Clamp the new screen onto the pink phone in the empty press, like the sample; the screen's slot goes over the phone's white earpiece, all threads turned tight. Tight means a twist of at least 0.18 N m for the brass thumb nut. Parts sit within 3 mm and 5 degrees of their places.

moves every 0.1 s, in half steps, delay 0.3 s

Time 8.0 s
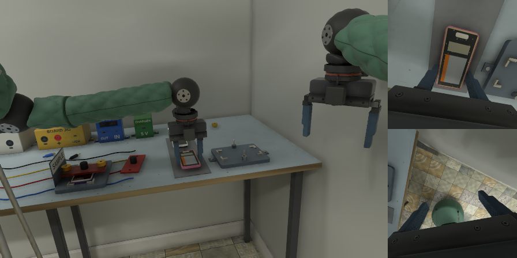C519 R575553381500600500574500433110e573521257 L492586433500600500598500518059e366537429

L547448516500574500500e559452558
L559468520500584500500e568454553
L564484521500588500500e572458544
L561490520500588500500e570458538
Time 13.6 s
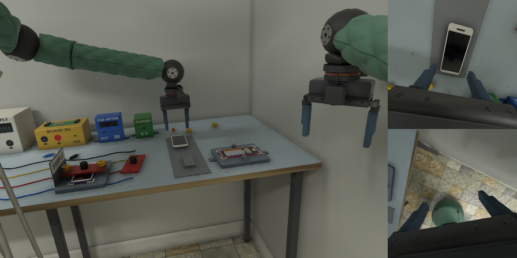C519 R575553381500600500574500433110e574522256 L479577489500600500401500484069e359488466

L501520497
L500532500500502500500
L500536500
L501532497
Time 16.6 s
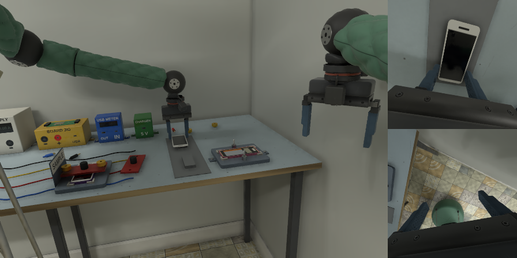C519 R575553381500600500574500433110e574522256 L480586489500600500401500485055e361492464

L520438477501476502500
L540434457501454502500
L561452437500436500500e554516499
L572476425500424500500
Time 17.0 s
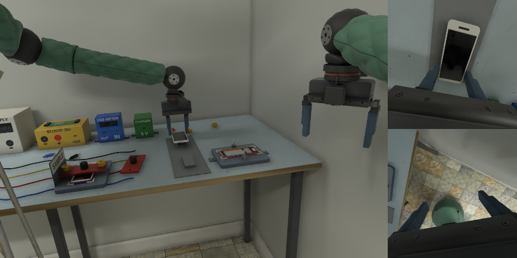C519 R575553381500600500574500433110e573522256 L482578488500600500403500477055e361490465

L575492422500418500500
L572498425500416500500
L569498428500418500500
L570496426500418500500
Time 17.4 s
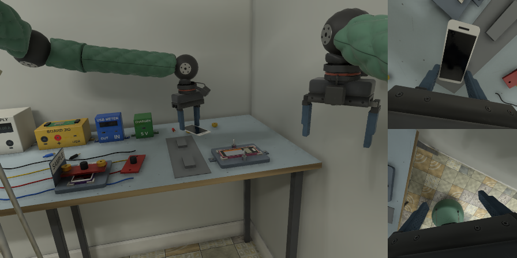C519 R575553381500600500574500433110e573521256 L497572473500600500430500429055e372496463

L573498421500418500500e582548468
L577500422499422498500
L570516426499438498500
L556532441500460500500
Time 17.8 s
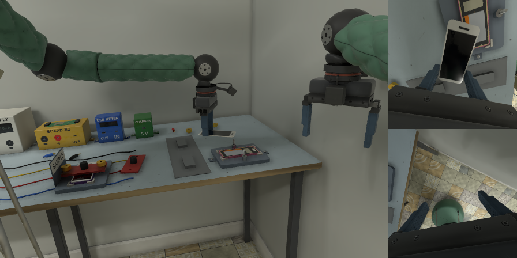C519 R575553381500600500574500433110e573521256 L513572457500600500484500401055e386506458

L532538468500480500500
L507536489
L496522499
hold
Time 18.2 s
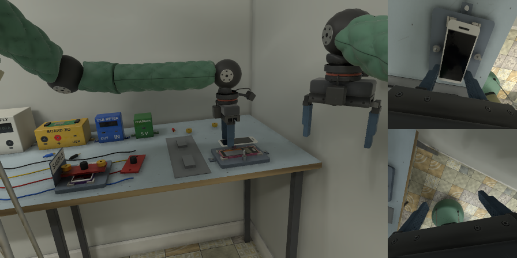C519 R575553381500600500575500433110e573521256 L525577445500600499517500401055e398514451

hold
hold
L500496500500498500500
hold
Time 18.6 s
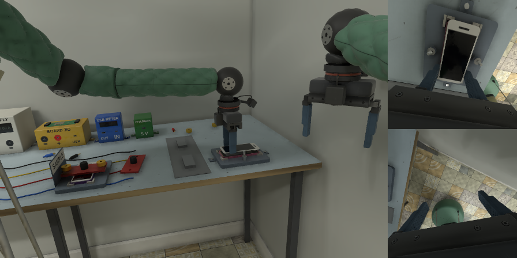C519 R575553381500600500574500433110e573521256 L525582444500600499518500402055e399516449

L496502499
L492508496496500499500
L492510496494500500500
L495508497
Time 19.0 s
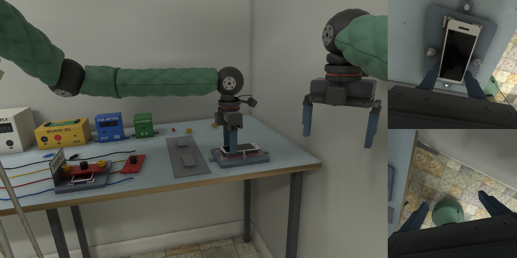C519 R575553380500600500574500433110e573521256 L525582444500600499519500402055e399516449

L498504501
L501500504
L504498505502500499500
L501500502506500498500
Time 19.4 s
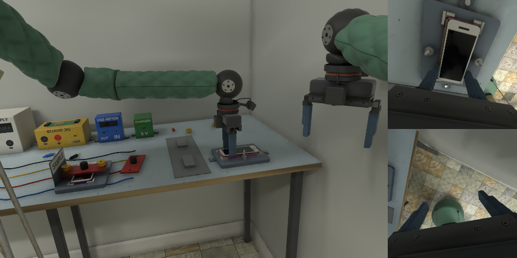C519 R575553381500600500574500433110e573521256 L525584444500600497519497402055e399517448

L501500502508500497500
hold
hold
L501496502500500500513
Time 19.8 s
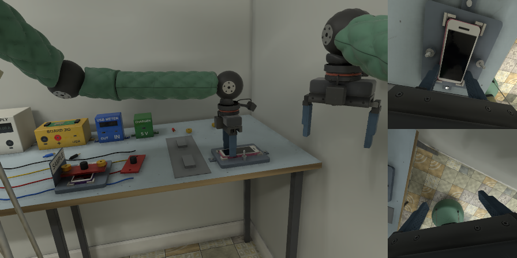C519 R575553380500600500574500433110e573521256 L525585444500600500519500402055e399517448

hold
hold
L499498498
hold
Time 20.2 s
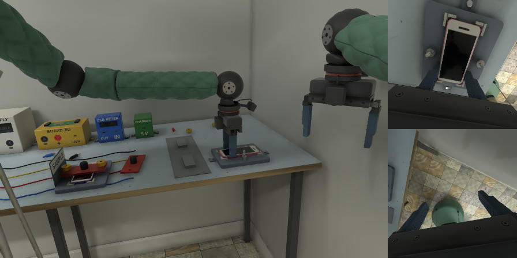C519 R575553381500600500574500433110e573521256 L525585445499600500519500402068e399517448

hold
hold
hold
hold
hold
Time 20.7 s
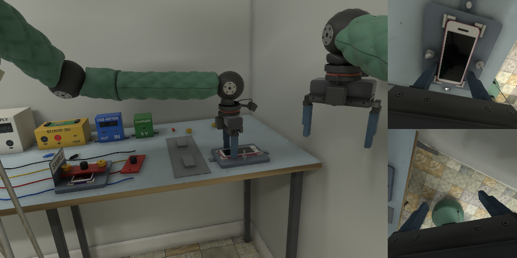C519 R575553380500600500574500433110e573521256 L526585444500600500519500402068e399517448

L496498501
L494498502
hold
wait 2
L497476499
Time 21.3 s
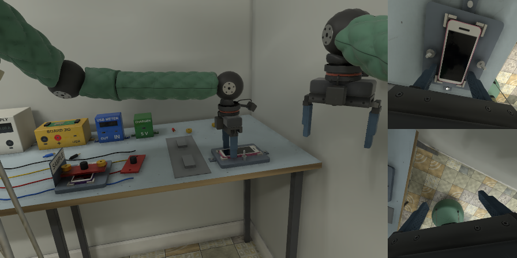C519 R575553381500600500574500433110e573521256 L525585445500600500519500402068e399517448

L493452498
L470438499e479478520
L438436498500502500500e451474525
L403456494500506500500e419480523
L379484492500508500500e396486516
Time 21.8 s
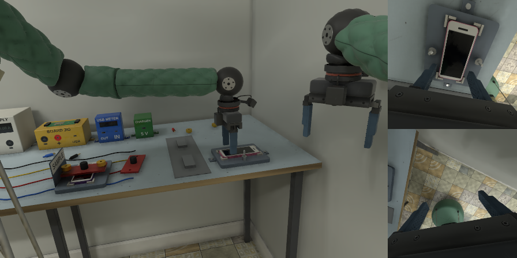C519 R575553381500600500574500433110e573521256 L524579445500600500519500402068e396515451

L368498491498508501500
L370498491498508501500
L368500491498510501500
L372500490500510500500
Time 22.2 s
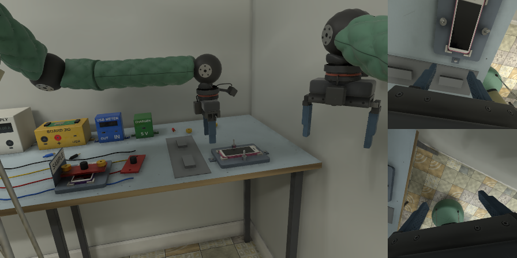C519 R575553381500600500575500433110e573521256 L506571444500600501515501401068e379511454

L370500491500510500500
L370500491498510501500
L381504491498508501500
L392512492501506502500
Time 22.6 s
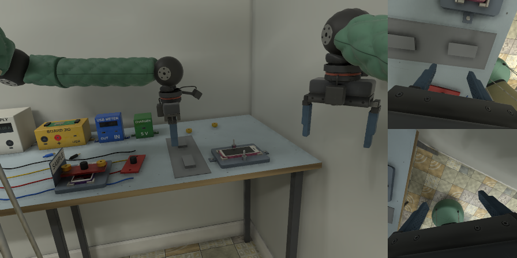C519 R575553381500600500574500433110e573521256 L478572442501600500508500400068e352505455

L426520493
L461524496
L484516497
L495504497500502500500
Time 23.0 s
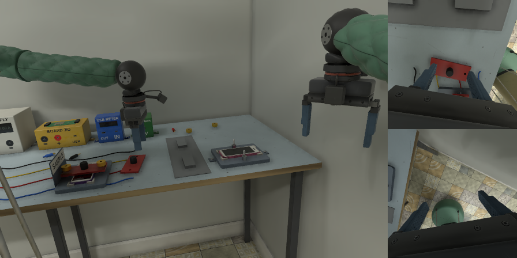C519 R574552381500600500574500433110e573521257 L449574440500600500502500400068e325493452

hold
L501496497500500500500
hold
hold
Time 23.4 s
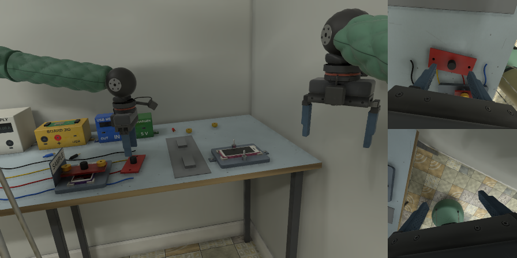C519 R575553381500600500574500433110e573521257 L446577440500600500501500400068e323493451

L501496497
L503496497
hold
hold
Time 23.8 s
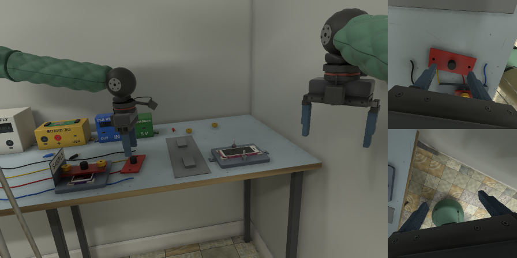C519 R574553381500600500574500433110e573521257 L446577440500600500501500400068e323493451

hold
L499522498500500500472e513508502
L500544500500502500500
L501546502
L500532500
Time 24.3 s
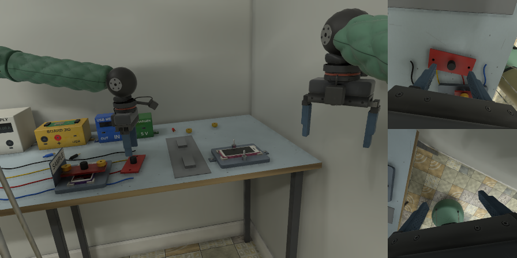C519 R575553381500600500574500433110e573521257 L446577440500600500501500400068e324493451

L499518498
hold
hold
hold
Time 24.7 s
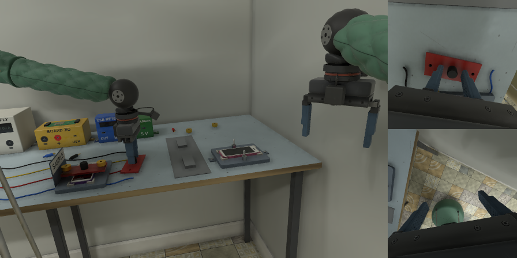C519 R575553381500600500574500433110e573521257 L446587440500600500500500400040e325496450

hold
hold
L499496498500500500460
hold
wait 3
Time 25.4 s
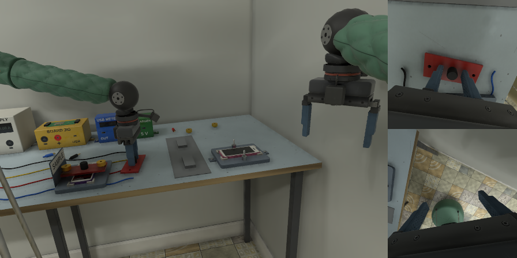C519 R575553381500600500574500433110e573521257 L446587440500600500500500400040e325496450

hold
L501486497
L501468497
L512446498500498500500
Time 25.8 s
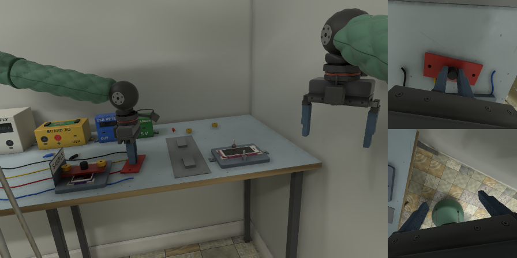C519 R575553381500600500574500433110e573521257 L446587440500600500500500400021e325496450

L534424501
L566430501501496502500
L598456503501494502500
L618480505500492500500
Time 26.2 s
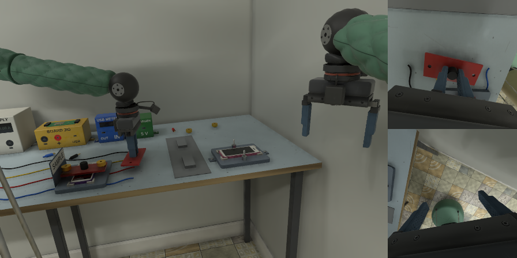C519 R574553381500600500574500433110e573521257 L450576441500600500501500400021e327494452

L622490506502492499500
L622494506502492499500e625542509
L620496504502492499500e626534504
L622496506499492498500e628532497
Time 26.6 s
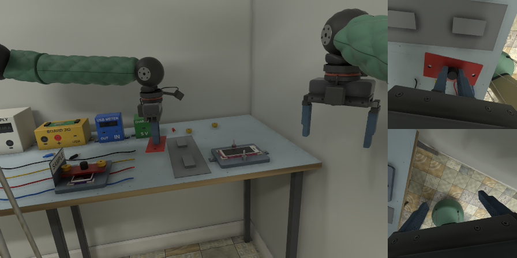C519 R575553381500600500574500433110e573521257 L470571442500600500506500400021e342501455

L618496505500492500500e624526492
L620496506502492499500e627522489
L620496506502492499500e626516485
L616498506501492497500e623510482
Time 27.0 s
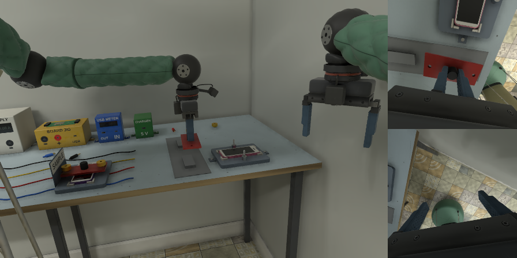C519 R575553381500600500574500433110e573521256 L501571444499600499513499401021e375510455

L603502506501494497500
L579512503
L545520502
L520518502
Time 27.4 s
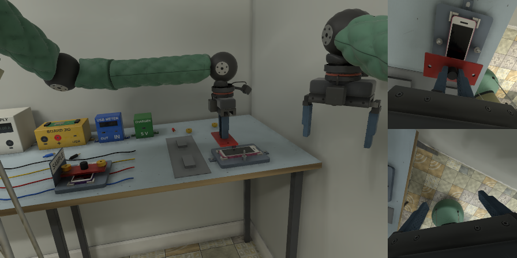C519 R575553381500600500574500433110e573521256 L527571445499600500518500402021e400512452

L503508501
hold
hold
hold
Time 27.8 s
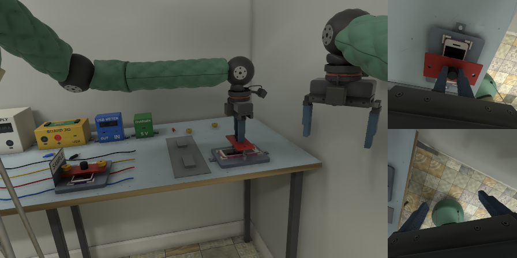C519 R575553381500600500574500433110e573521256 L534575446500600500518500402021e407513449

hold
hold
L494496502
hold
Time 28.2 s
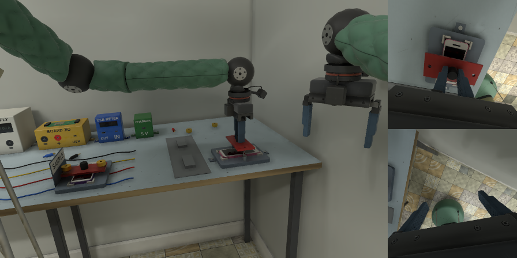C519 R575553380500600500574500433110e573521256 L534575446500600500518500402021e407513449

hold
hold
L496500499
L496504499
L497506499498498501500
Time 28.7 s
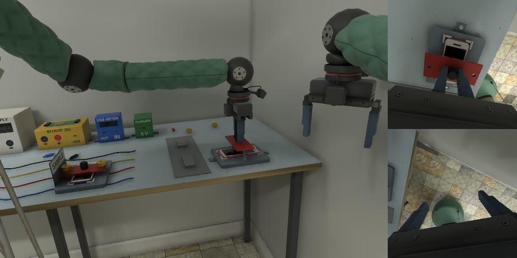C519 R575553381500600500574500433110e573521256 L533575446500600500518500402021e406513450

L497506499
L497508499500500500500
L497512499
L498512501
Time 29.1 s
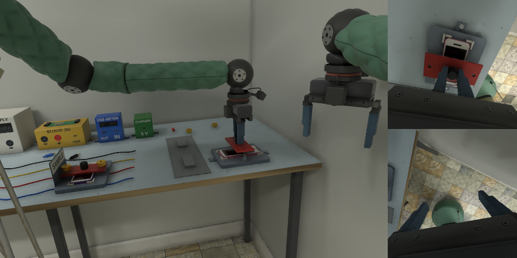C519 R575553381500600500574500433110e573521256 L533577446500600499519499402021e406514449

L498512501
L497508499
L497502499
hold
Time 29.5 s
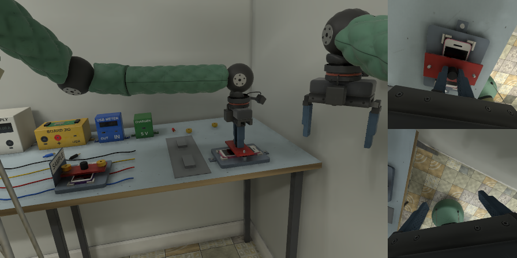C519 R575553381500600500574500433110e573521256 L533581446499600500519500402021e407515448

hold
L497498499500500500519
hold
hold
hold
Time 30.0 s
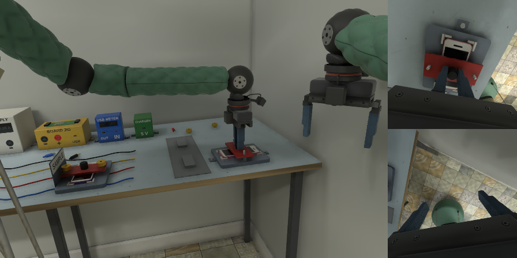C519 R575553381500600500574500433110e573521256 L533581446499600500519500402029e407515448

L498486501
L498468501
L494456519500496500500
L487454549500490500500
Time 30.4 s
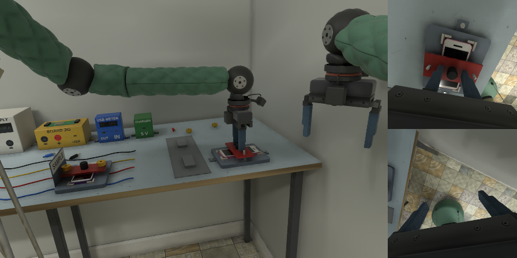C519 R575553381500600500574500433110e573521256 L533581446499600500519500402040e407515448

L482462580500484500500
L479482600500478500500e497478518
L477494613500470500500e501480515
L479496614502466499500e505484509
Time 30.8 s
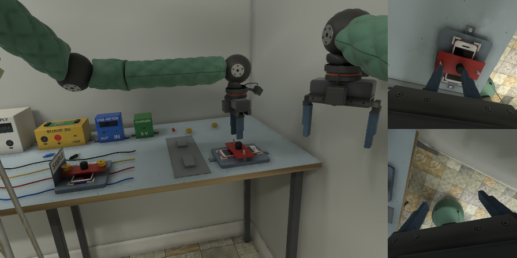C519 R575553381500600500574500433110e573521256 L531572456499600500526500403040e405511451

L478496617502464499500e511484507
L476498611500462500500e516486505
L474498612500462500500e523486505
L477498613502462499500e531482504
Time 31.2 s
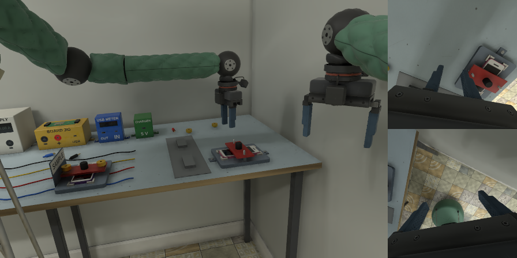C519 R575553381500600500574500433110e573521256 L527572481500600500549500413040e403507455

L479496613502464499500
L479496613502466499500
L478506604502470499500
L482518592502476499500
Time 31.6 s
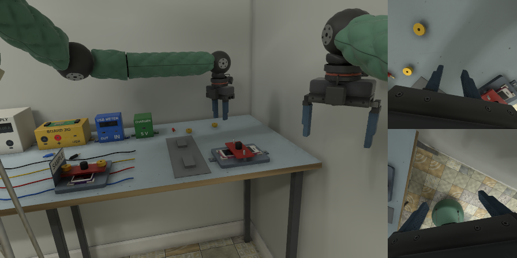C519 R575553381500600500574500433110e573521256 L522572506500600499572500430040e406503457

L485528568502484499500
L492530534502490499500
L496524512
L498510501
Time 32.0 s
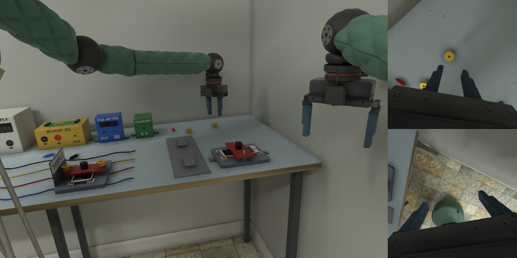C519 R575553381500600500574500433110e573521256 L518575525500600499583500444040e412500457

hold
hold
hold
L500518500
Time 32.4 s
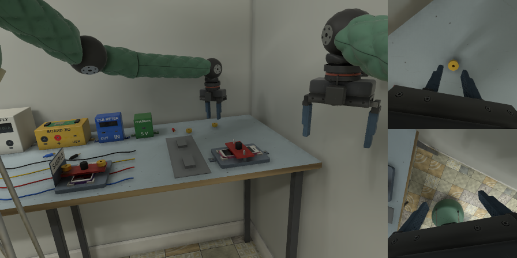C519 R575553381500600500575500433110e573521256 L518580528500600500585500447040e415500456

L503538501
L502540499
L499528498
L497514497
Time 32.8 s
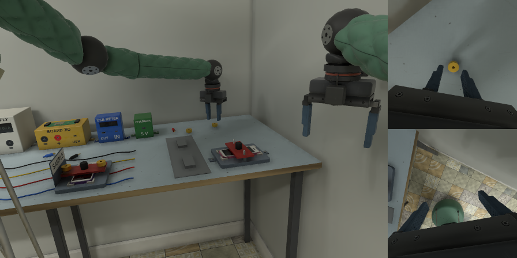C519 R575553381500600500574500433110e573521256 L518584529500600500584500446040e418501454

hold
hold
hold
L497496499500500500460
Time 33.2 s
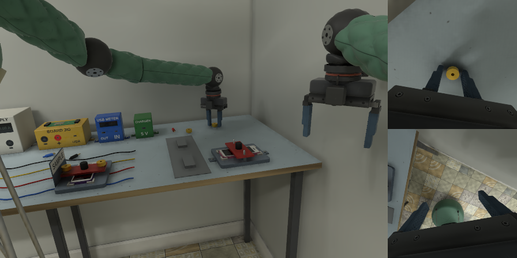C519 R575553381500600500575500433110e573521256 L518589529500600500584500446040e420502453

hold
hold
hold
L497492499
